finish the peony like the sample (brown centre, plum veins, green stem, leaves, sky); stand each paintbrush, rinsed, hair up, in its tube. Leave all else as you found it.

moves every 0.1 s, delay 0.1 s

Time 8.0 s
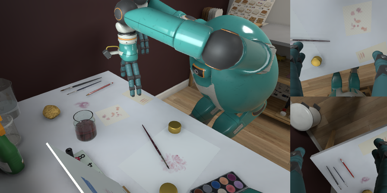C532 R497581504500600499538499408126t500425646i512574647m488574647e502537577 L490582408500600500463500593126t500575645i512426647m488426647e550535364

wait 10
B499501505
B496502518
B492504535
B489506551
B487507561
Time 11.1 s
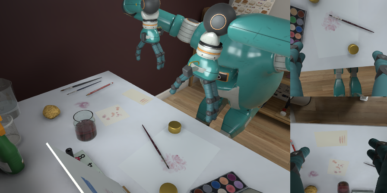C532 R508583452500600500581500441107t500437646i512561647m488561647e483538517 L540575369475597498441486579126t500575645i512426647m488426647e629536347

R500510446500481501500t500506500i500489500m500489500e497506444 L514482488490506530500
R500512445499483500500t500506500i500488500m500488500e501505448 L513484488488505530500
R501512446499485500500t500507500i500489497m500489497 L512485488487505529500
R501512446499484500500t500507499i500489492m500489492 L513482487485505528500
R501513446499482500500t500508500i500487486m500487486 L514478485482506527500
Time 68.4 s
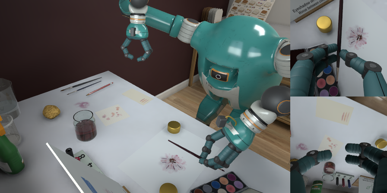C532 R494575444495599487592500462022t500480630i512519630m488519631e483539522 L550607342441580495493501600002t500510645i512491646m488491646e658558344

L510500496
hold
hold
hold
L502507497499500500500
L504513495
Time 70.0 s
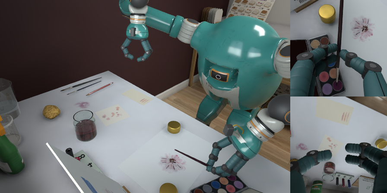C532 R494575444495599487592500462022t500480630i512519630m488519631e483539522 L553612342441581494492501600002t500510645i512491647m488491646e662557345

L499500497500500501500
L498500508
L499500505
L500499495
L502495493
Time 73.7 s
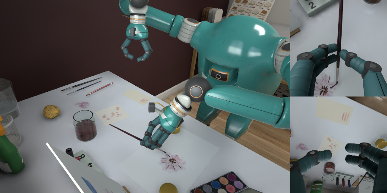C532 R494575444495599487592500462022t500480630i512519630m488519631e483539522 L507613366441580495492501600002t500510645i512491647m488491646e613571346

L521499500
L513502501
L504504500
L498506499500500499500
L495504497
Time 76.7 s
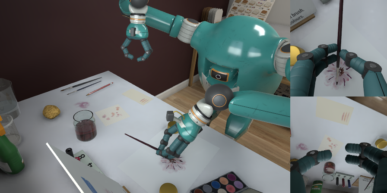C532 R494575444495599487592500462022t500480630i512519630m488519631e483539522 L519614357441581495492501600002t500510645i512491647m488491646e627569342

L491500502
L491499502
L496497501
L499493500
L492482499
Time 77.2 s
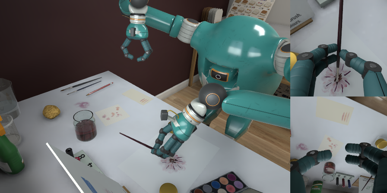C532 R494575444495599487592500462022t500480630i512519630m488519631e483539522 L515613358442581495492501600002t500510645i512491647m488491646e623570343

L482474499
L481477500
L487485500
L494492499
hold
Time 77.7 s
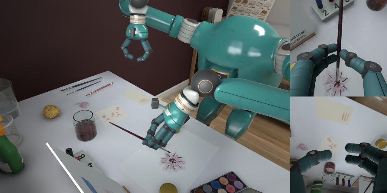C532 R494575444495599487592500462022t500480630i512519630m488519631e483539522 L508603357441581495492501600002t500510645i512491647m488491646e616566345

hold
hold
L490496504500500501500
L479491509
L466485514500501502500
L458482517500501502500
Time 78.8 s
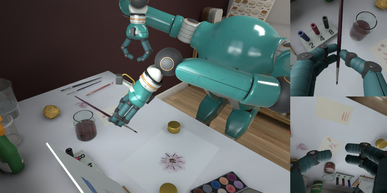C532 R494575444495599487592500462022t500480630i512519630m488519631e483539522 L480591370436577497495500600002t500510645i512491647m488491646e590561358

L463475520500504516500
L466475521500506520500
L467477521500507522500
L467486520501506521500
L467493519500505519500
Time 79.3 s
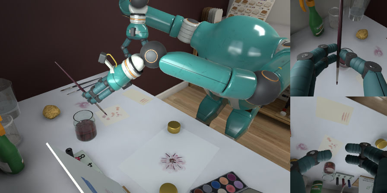C532 R494575444495599487592500462022t500480630i512519630m488519631e483539522 L461577381416555504505499600002t500510645i512491647m488491646e581562365

L473500515500503514500
L481501510500502509500
L491501505
hold
L500500500500500501500
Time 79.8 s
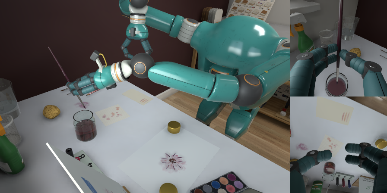C532 R494575444495599487592500462022t500480630i512519630m488519631e483539522 L448575388407535510511500599002t500510645i512491647m488491646e576568372

hold
hold
L500508500t500487494m500511495
L499518500500500499500
L499530500
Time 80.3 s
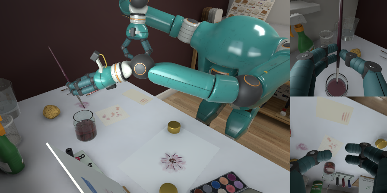C532 R494575444495599487592500462022t500480630i512519630m488519631e483539522 L448576388407534510511500599002t500510645i512491647m488491646e576569372

L499536500
L500540499
L501535499
L504522495
L505508494
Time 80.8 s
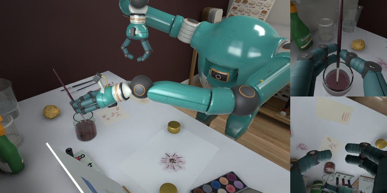C532 R494575444495599487592500462022t500480630i512519630m488519631e483539522 L448594388407535510511500599002t500510645i512491647m488491646e577578373

L498500503
L491500513
L497499504
L507500489
L503500495
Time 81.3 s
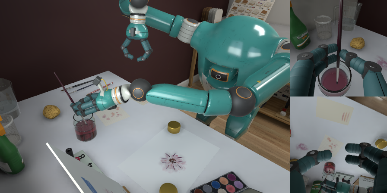C532 R494575444495599487592500462022t500480630i512519630m488519631e483539522 L447596389407535510511500599002t500510645i512491647m488491646e576579374

L493500510
L497499505
L507500490
L503500495
L493500510
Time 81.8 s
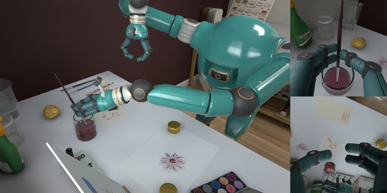C532 R494575444495599487592500462022t500480630i512519630m488519631e483539522 L448596387407535510511500599002t500510645i512491647m488491646e577579372

L497500505
L507501490
L503500495
L493500510
L497500505
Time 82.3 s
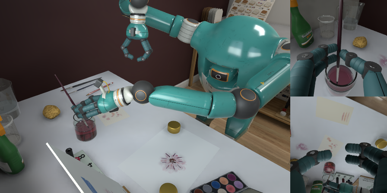C532 R494575444495599487592500462022t500480630i512519630m488519631e483539522 L448597387407535510510500599002t500510645i512491647m488491646e577580373

L507500490
L503500495
L493500510
L497500505
L507500490
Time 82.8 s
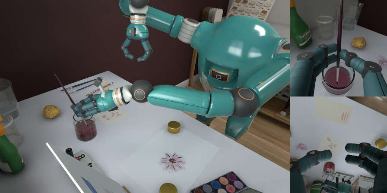C532 R494575444495599487592500462022t500480630i512519630m488519631e483539522 L447596389407535510511500599002t500510645i512491647m488491646e576579374

L503500495
L493500510
L497500505
L507500490
L503500495
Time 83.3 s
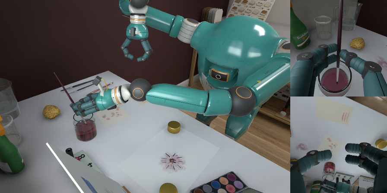C532 R494575444495599487592500462022t500480630i512519630m488519631e483539522 L447596389407535510511500599002t500510645i512491647m488491646e576579374

L493500510
L497500505
L507500491
L503500495
L493500509
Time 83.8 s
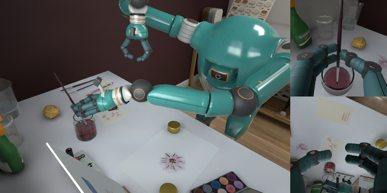C532 R494575444495599487592500462022t500480630i512519630m488519631e483539522 L448596387407535510511500599002t500510645i512491647m488491646e577579373

L497500505
L507500491
L503500495
L492496511
L491477513
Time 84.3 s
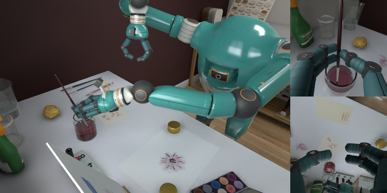C532 R494575444495599487592500462022t500480630i512519630m488519631e483539522 L448596387407535510510500599002t500510645i512491647m488491646e577579373

L499457501
L506446493
L511449491
L522464486500500498500
L534483478
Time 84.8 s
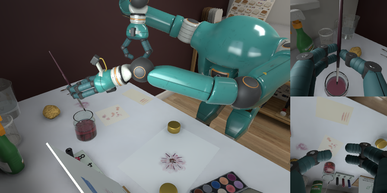C532 R494575444495599487592500462022t500480630i512519630m488519631e483539522 L448576388407535510511500599002t500510645i512491647m488491646e576569372

L541497472501499498500
L543505472501499498500i500513494
L544509473500500497500
L544510473500500497500
L543509472500500497500
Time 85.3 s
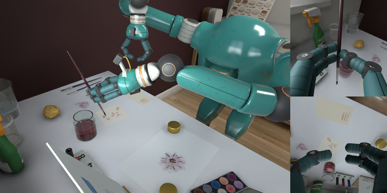C532 R494575444495599487592500462022t500480630i512519630m488519631e483539522 L469574374408539509509499600002t500510645i512491646m488491646e595569355

L542510472500499496500e542498480
L541511473500499495500e539496484
L540512473500499494500e538495487
L539512473500498493500
L538514472500498491500
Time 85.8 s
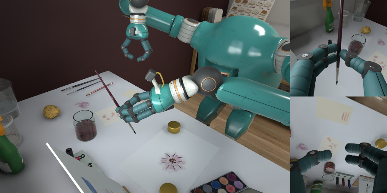C532 R494575444495599487592500462022t500480630i512519630m488519631e483539522 L492579359411546507507499600002t500510645i512491646m488491646e617568345

L537515472501497490500
L537516472501497489500
L536518472500497488500
L535518472499496487500
L535520472500495487500
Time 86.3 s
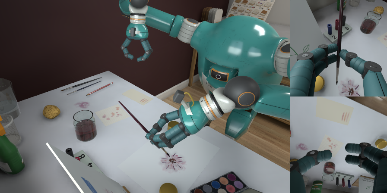C532 R494575444495599487592500462022t500480630i512519630m488519631e483539522 L513588344421561503502498600002t500510645i512491646m488491646e633565342

L536522471500495487500
L534527473500496488500
L530529476500497489500
L524527481500497491500
L516519487499498494500
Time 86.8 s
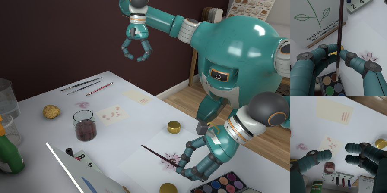C532 R494575444495599487592500462022t500480630i512519630m488519631e483539522 L531602329437577497493499600002t500510645i512491646m488491646e642564341

L507511494
L502503498
L500500500
hold
L500501500
L502506498500499500500
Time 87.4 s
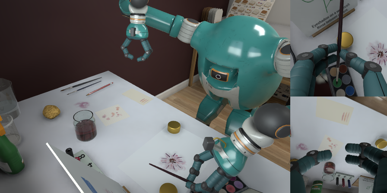C532 R494575444495599487592500462022t500480630i512519630m488519631e483539522 L536607325441581495492500600002t500510645i512491646m488491646e644564341

L504511496
L502511496
L499508499
L497504507
L497501511e500497500
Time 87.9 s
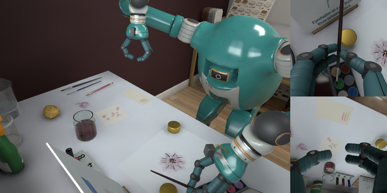C532 R494575444495599487592500462022t500480630i512519630m488519631e483539522 L536611324441581495491500600002t500510645i512491646m488491646e645566341

L498500502e500497500
L500500491
L499500497
L498500508
L499500503
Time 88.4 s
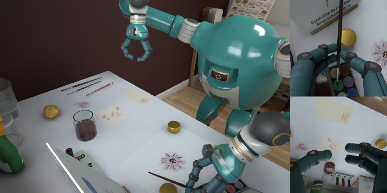C532 R494575444495599487592500462022t500480630i512519630m488519631e483539522 L535612325441581495491500600002t500510645i512491646m488491646e644566341

L500500492
L499500497
L498500508
L498500505
L500499495
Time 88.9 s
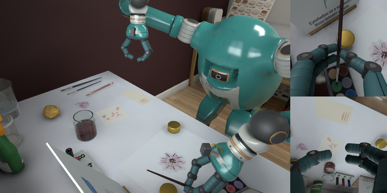C532 R494575444495599487592500462022t500480630i512519630m488519631e483539522 L535612326441581495491500600002t500510645i512491646m488491646e644566341

L502495493
L503490501
L501489521
L498490539
L497494549
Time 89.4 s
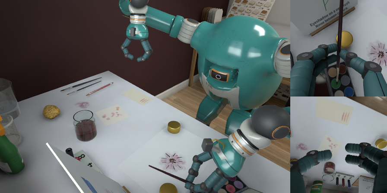C532 R494575444495599487592500462022t500480630i512519630m488519631e483539522 L535608328441581495491500600002t500510645i512491646m488491646e644564341

L497498550
L497501550
L497501550e488499500
L497500551e484500500
L496500551e480503500
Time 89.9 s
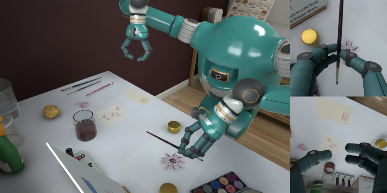C532 R494575444495599487592500462022t500480630i512519630m488519631e483539522 L534607355441581494491500600002t500510645i512491646m488491646e642563341

L497507548501500500500e477508501
L497511544
L498514533
L499513520
L498511509
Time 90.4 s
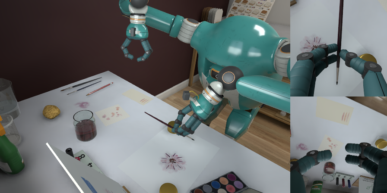C532 R494575444495599487592500462022t500480630i512519630m488519631e483539522 L533610379441580495491500600002t500510645i512491646m488491646e631568342

L497508502
L498504499
hold
hold
hold
L498501498500501500500
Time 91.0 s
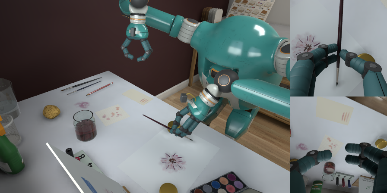C532 R494575444495599487592500462022t500480630i512519630m488519631e483539522 L532614381441580495491500600002t500510645i512491646m488491646e629570342

L494501495
L490501492
L488500489
L488500489
L488499489
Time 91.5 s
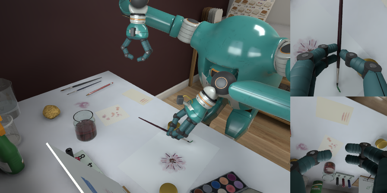C532 R494575444495599487592500462022t500480630i512519630m488519631e483539522 L528614378441581495492500600002t500510645i512491646m488491646e628570342

L488499489
L488500488
L489500488
L490500487
L490500487
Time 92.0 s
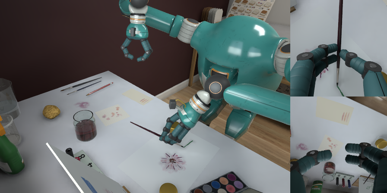C532 R494575444495599487592500462022t500480630i512519630m488519631e483539522 L522614372441581495492499600002t500510645i512491646m488491646e625571343

L490500487
L491499487
L496497491
L503495499
L513495512e508494498
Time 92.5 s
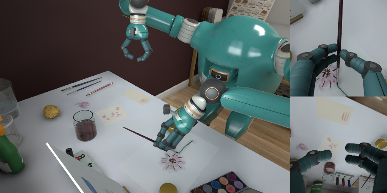C532 R494575444495599487592500462022t500480630i512519630m488519631e483539522 L517614365441581495492499600002t500510645i512491646m488491646e623571343

L521496524e510493498
L525498528
L524500527
L517502519
L509503512
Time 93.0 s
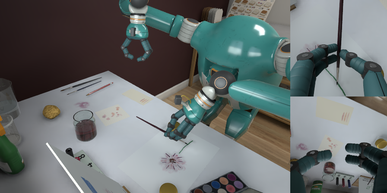C532 R494575444495599487592500462022t500480630i512519630m488519631e483539522 L528612376441580495491500600002t500510645i512491646m488491646e628569342

L502505505
L497506502
L493504501
L490502501
L488500502
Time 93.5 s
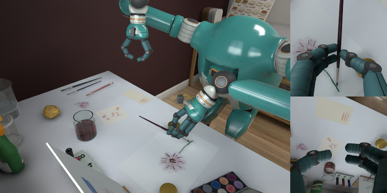C532 R494575444495599487592500462022t500480630i512519630m488519631e483539522 L528614379441580495492499600002t500510645i512491646m488491646e627570342

L489499503
L495497501
L502495498
L507494486
L510496475
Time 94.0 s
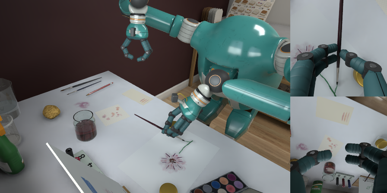C532 R494575444495599487592500462022t500480630i512519630m488519631e483539522 L525613380441580495491500600002t500510645i512491646m488491646e624571343

L509500476
L505502486
L500504494
L497506499
L496505504m500510496
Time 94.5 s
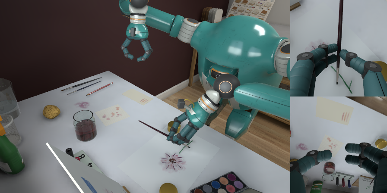C532 R494575444495599487592500462022t500480630i512519630m488519631e483539522 L528613371441580495491500600002t500510645i512491646m488491646e631569342

L496502508
L496500511
L497499512
L499497508
L503493499
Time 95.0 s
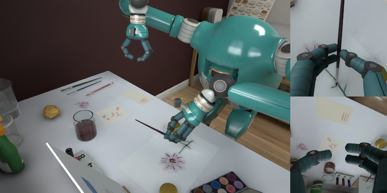C532 R494575444495599487592500462022t500480630i512519630m488519631e483539522 L526614375441580495492500600002t500510645i512491646m488491646e627571342

L506484481e514486497
L508478462e522480497
L509484451
L509494447
L510500446
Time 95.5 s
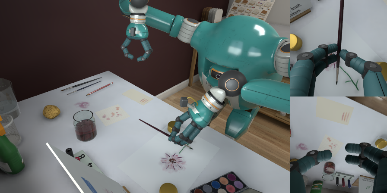C532 R494575444495599487592500462022t500480630i512519630m488519631e483539522 L529607362441580495492500600002t500510645i512491646m488491646e635564341

L510500445
L510500446
L510500448
L508500459499500500500
L505500472
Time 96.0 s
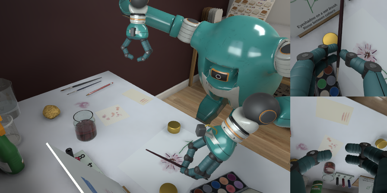C532 R494575444495599487592500462022t500480630i512519630m488519631e483539522 L534607333441580496492499600002t500510645i512491646m488491646e644564341

L502500486
hold
L500500500
hold
L501501500
L503506498500499500500
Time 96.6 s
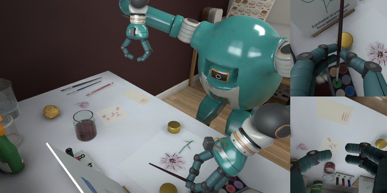C532 R494575444495599487592500462022t500480630i512519630m488519631e483539522 L535607325441580495492500600002t500510645i512491646m488491646e644564341

L504511496
L502511496
L499509499
L497505506
L497501511
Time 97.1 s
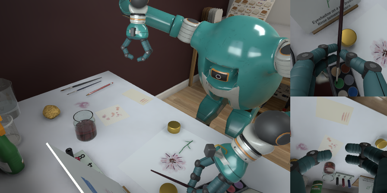C532 R494575444495599487592500462022t500480630i512519630m488519631e483539522 L536612324441581495491500600002t500510645i512491646m488491646e645566341

L498500502
L500500491
L499500497
L498500508e501496500
L498500503
